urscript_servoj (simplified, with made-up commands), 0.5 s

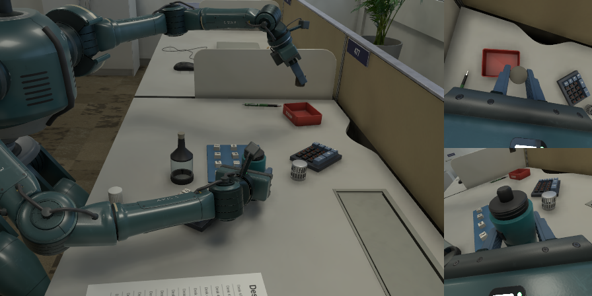R joints 56 18 -62 63 -51 48 -80, 571 66 55, 9 97 -21, 100 -10 0, 53. L joints 97 59 -91 70 -106 68 33, 628 489 155, 51 19 -84, 33 -94 -1, 29. Torso joints 252. Base. Camera 694 -758 528, -21 87 -45, 97 25 2
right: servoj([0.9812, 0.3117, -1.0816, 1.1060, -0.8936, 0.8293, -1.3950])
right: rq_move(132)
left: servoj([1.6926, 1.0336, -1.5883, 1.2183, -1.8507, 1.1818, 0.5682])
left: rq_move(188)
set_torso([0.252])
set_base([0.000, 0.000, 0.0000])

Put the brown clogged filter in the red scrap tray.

right: servoj([0.9809, 0.3117, -1.0824, 1.1059, -0.8957, 0.8290, -1.3971])
right: rq_move(154)
left: servoj([1.5513, 1.0189, -1.5929, 1.0420, -1.8549, 1.0092, 0.5262])
left: rq_move(255)
